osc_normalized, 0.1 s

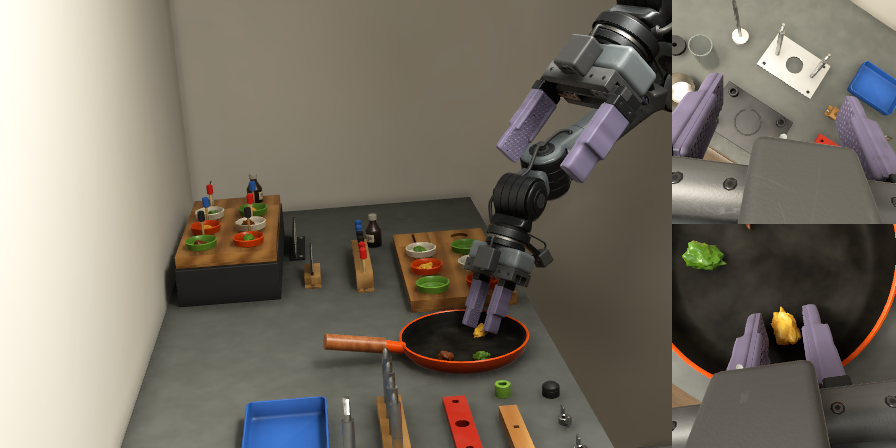R 391 -115 26, 42 29 -86, 56 -83 0, 31. L 462 383 420, 67 22 -71, 31 -95 0, 94. Base. Camera 792 1320 673, -12 -95 -30, -99 15 -7

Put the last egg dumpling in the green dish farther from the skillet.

[0.000, 0.000, 0.000, 0.000, 0.000, 0.000, 0.41, 0.000, 0.000, 0.000, 0.000, 0.000, 0.000, -1.00, 0.000, 0.000, 0.000]
